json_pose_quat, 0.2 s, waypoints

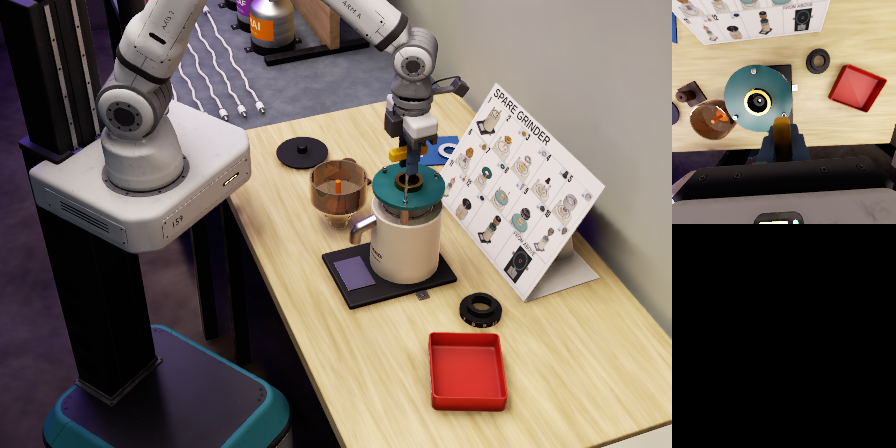R 512 212 300, 0 0 -100, 84 -54 0, 16. Base. Camera 1201 -1017 1343, -43 63 -64, 82 57 0
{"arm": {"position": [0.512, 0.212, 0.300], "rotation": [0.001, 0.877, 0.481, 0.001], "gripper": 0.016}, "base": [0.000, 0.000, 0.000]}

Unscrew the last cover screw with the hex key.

{"arm": {"position": [0.510, 0.212, 0.299], "rotation": [0.001, 0.734, 0.679, 0.001], "gripper": 0.000}}
